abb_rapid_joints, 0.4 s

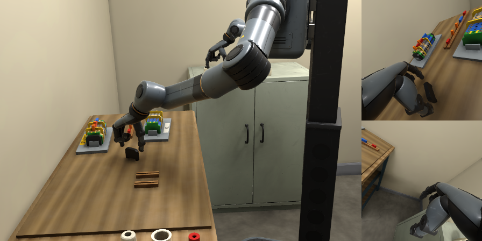R joints -28 48 21 124 51 -63 5, 418 -481 172, 0 -1 -100, 100 0 0, 47, tips 16 3 123, 27 89 125, 6 44 75, -13 40 67. L joints -7 69 -29 114 29 -37 41, 487 352 61, 0 0 -100, -99 13 0, 45, tips 17 -4 123, 27 -88 125, 6 -44 75, -13 -40 66. Torso joints 805. Base. Camera -106 1371 546, 35 -88 -33, -93 -35 -5
T_ROB_R: MoveAbsJ [-28.4,47.9,21.2,124.1,50.7,-62.9,5.0], vmax, fine, tool0;
T_ROB_R: g_MoveTo 46.9;
T_ROB_R: Set_thumb [16.4,3.0,123.4];
T_ROB_R: Set_index [27.4,89.1,125.1];
T_ROB_R: Set_middle [5.6,43.6,75.2];
T_ROB_R: Set_ring [-13.1,39.9,66.9];
T_ROB_L: MoveAbsJ [-7.0,68.7,-28.6,113.5,29.2,-37.3,40.9], vmax, fine, tool0;
T_ROB_L: g_MoveTo 45.5;
T_ROB_L: Set_thumb [16.8,-3.9,123.3];
T_ROB_L: Set_index [27.3,-88.0,124.8];
T_ROB_L: Set_middle [5.6,-43.7,74.9];
T_ROB_L: Set_ring [-13.1,-40.4,66.5];
Set_torso [805.4];
Set_base [0.0,0.0,0.0];

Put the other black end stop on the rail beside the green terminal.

T_ROB_R: g_MoveTo 46.7;
T_ROB_R: Set_thumb [16.3,3.3,123.5];
T_ROB_R: Set_index [27.5,88.9,125.1];
T_ROB_R: Set_middle [5.6,43.6,75.3];
T_ROB_R: Set_ring [-13.3,39.9,67.1];
T_ROB_L: MoveAbsJ [-6.5,65.9,-30.1,110.5,27.1,-36.0,40.2], vmax, fine, tool0;
T_ROB_L: g_MoveTo 34.6;
T_ROB_L: Set_thumb [16.8,-11.3,123.4];
T_ROB_L: Set_index [26.9,-79.2,124.8];
T_ROB_L: Set_middle [5.6,-43.7,75.0];
T_ROB_L: Set_ring [-13.2,-40.4,66.6];
